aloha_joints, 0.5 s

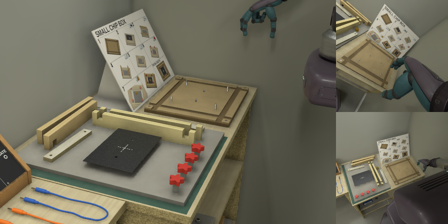R joints 94 24 37 117 36 30 -91, 335 -303 261, -2 0 -100, 100 0 -2, 76, tips 15 1 124, 24 90 125, 6 94 125, -10 40 66, -22 39 59. Torso joints 845. Base. Camera 134 1229 630, 29 -87 -41, -94 -34 4
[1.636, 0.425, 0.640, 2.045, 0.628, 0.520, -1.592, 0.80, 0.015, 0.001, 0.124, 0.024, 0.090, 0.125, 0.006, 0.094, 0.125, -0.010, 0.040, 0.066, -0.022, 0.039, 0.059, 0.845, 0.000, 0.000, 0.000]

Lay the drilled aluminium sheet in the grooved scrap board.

[0.986, 0.362, 0.443, 2.139, 0.401, 0.294, -0.960, 0.36, 0.015, 0.022, 0.124, 0.024, 0.067, 0.125, 0.006, 0.071, 0.125, -0.010, 0.040, 0.066, -0.022, 0.039, 0.059, 0.845, 0.000, 0.000, 0.000]
